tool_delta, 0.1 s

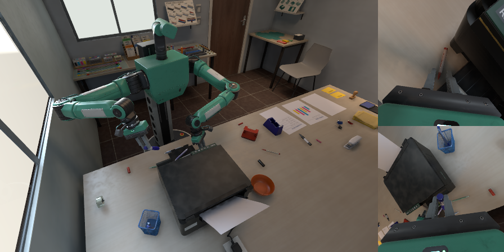R -216 614 548, 34 92 -21, -94 35 2, 15. L 73 855 740, 30 93 -18, -42 -4 -90, 27. Base. Camera 927, -1 67 75, 100 2 0

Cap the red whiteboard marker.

R563510516485507483485 L506506512501508510500 B500500500
